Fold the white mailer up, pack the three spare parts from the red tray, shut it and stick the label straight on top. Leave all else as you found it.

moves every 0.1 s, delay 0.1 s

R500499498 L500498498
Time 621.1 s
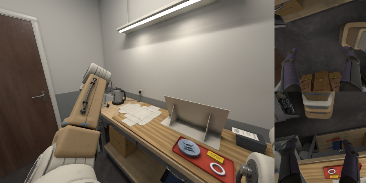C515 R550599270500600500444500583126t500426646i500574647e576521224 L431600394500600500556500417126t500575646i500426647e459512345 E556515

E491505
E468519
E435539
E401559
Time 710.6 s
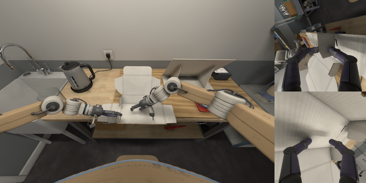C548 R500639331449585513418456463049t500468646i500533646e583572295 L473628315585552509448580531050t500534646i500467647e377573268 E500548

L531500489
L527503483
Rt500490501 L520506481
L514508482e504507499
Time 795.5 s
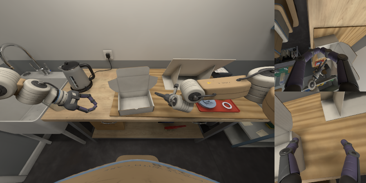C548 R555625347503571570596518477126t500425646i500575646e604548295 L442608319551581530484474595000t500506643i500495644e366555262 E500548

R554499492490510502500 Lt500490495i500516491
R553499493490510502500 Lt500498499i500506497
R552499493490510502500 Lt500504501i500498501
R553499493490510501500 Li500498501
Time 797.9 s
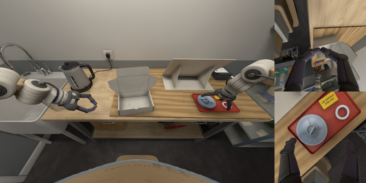C548 R628626337524594524571500429126t500423645i500576646e629539274 L442608319551581530484474595000t500509644i500492645e366556263 E500548

Lt500487494i500519490
Lt500479489i500529482
Lt500484491i500524485
Lt500491495i500514492
Lt500498499i500505498 B502500500
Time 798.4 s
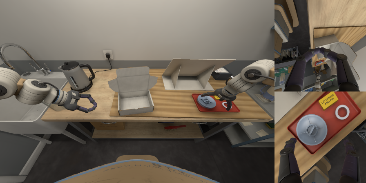C548 R628626337524594524571500429126t500423645i500576646e629539274 L442608319551581530484474595000t500505643i500495644e366556263 E500548

Lt500503501i500497501 B510500500
Lt500503501 B519501499
B526501499
Lt500493497i500510495 B525501499
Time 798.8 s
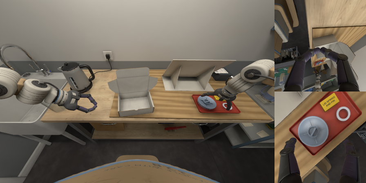C548 R628626338524594524571500429126t500423645i500576646e629539278 L442608320550581530484474595000t500509644i500492645e366556266 E500548

Lt500484492i500523487 B520501499
Lt500480489i500528482
Lt500487493i500519489
Lt500494497i500510496
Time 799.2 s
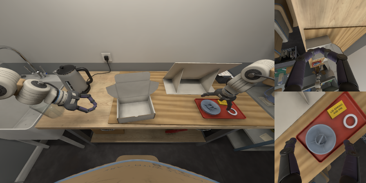C548 R629626336524594524571500429126t500423645i500576646e630539272 L442608318551581530484474595000t500506643i500495644e366555260 E500548

Lt500501500i500500501
Lt500503501i500497502
Lt500503501
Lt500501500
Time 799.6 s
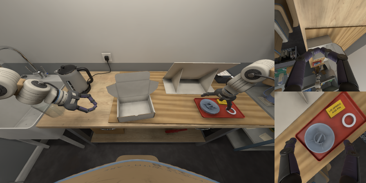C548 R628626337524594524571500429126t500423645i500576646e629539275 L442608319551581530484474595000t500508644i500493645e366556263 E500548

Lt500492496i500512494
Lt500483491i500524485
Lt500480489i500527481
Lt500488494i500519489
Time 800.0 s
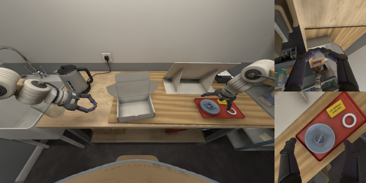C548 R629626337524594524571500429126t500423645i500576646e629539274 L442608319551581530484474595000t500506643i500495644e366556263 E500548

Lt500495497i500509495
Lt500502500i500499500
Lt500503501i500497501
Lt500503501
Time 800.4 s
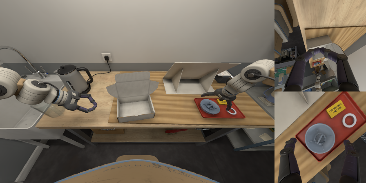C548 R628626337524594524571500429126t500423645i500576646e629539274 L442608319551581530484474595000t500507643i500494644e366556263 E500548

hold
Lt500491496i500513494
Lt500482491i500525485
Lt500480490i500527483
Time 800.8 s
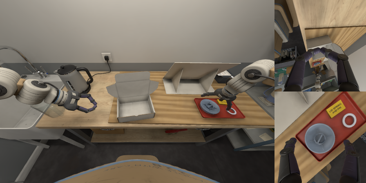C548 R629626337524594524571500429126t500423645i500576646e629539274 L442608319551581530484474595000t500507643i500495644e366556263 E500548

Lt500488494i500518490
Lt500496498i500508496
Lt500503501i500499501
Lt500504501i500497502
hold
Lt500497498i500505497
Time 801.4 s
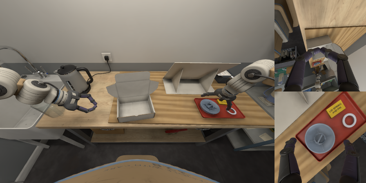C548 R628626337524594524571500429126t500423645i500576646e629539274 L442608319551581530484474595000t500509644i500493645e366556263 E500548

Lt500486493i500519489
Lt500479489i500528481
Lt500485492i500522487
Lt500492496i500513493
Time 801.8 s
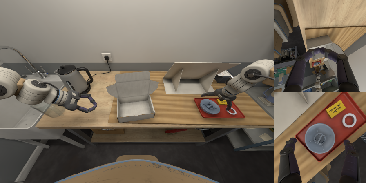C548 R628626337524594524571500429126t500423645i500576646e629539274 L442608319551581530484474595000t500506642i500495643e366556263 E500548

Lt500499500i500503499
Lt500504502i500497502
Li500497502
Lt500502500i500498501
Lt500495498i500507497
Lt500486493i500520489
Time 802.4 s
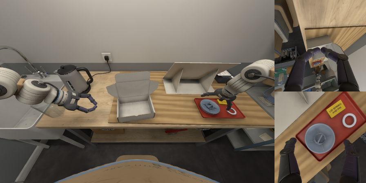C548 R629626337524594524571500429126t500423645i500576646e629539274 L442608319551581530484474595000t500509644i500492645e366556263 E500548

Lt500480489i500528481
Lt500485492i500522486
Lt500492496i500513493
Lt500499499i500503498
Lt500504501i500497502
Li500497501
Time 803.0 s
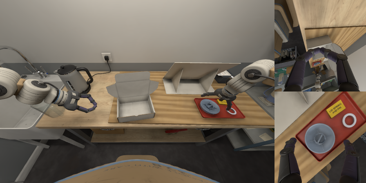C548 R629626337524594524571500429126t500423645i500576646e629539274 L442608319551581530484474595000t500506643i500494644e366556263 E500548

Li500498501
Lt500494498i500509496
Lt500484493i500522488
Lt500480489i500528482
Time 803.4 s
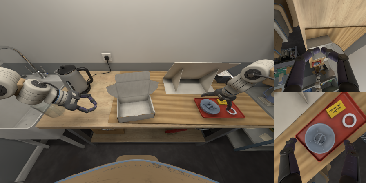C548 R629626337524594524571500429126t500423645i500576646e629539274 L442608319551581530484474595000t500508643i500493645e366556263 E500548

Lt500486493i500520488
Lt500494496i500511494
R500507499 Lt500501500i500502499
R500518499 Lt500504501i500497501
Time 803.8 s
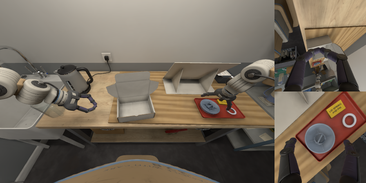C548 R629627337524594524571500429126t500423645i500576646e629540275 L442608319551581530484474595000t500507643i500495644e366556263 E500548

R500524500
R500525500 Lt500501500i500499500
R500520499 Lt500490495i500513493
R500513498 Lt500481491i500525485
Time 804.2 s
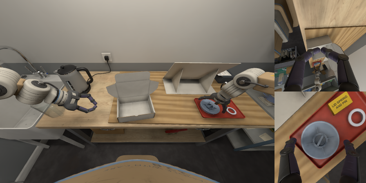C548 R629638337524594524571500429126t500423645i500576646e627545276 L442608319551581530484474595000t500508643i500494644e366556263 E500548

R499505498 Lt500481490i500526484
R499501499 Lt500489495i500516491
Lt500497498i500507497
Lt500503501i500498502
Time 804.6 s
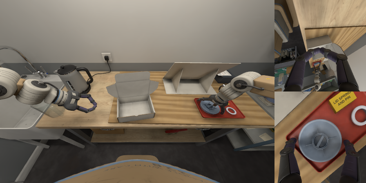C548 R629640338524594524571500429126t500423645i500576646e627546277 L442608319551581530484474595000t500506643i500495644e366556263 E500548

Lt500504501i500497502
hold
Lt500494498i500508496
Lt500484493i500522488
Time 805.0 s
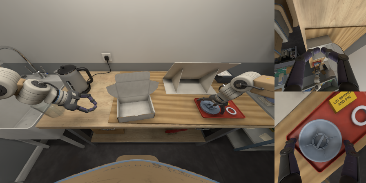C548 R629640338524594524571500429126t500423645i500576646e627546277 L442608319551581530484474595000t500508643i500493645e366556263 E500548

Lt500480489i500528482
Lt500486493i500520488
Rt500502501i500496501 Lt500494496i500511494
Rt500514501i500486501 Lt500501500i500502499
Rt500514501 Lt500504501i500497501
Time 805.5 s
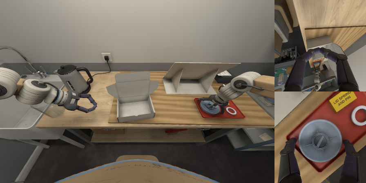C548 R629640338524594524571500429126t500425646i500574646e627546277 L442608319551581530484474595000t500506643i500495644e366556263 E500548

Rt500511500i500490500
Rt500499501i500497502 Li500498501
Rt500503503i500488504 Lt500491496i500512494
Rt500508503i500482504 Lt500482491i500525485
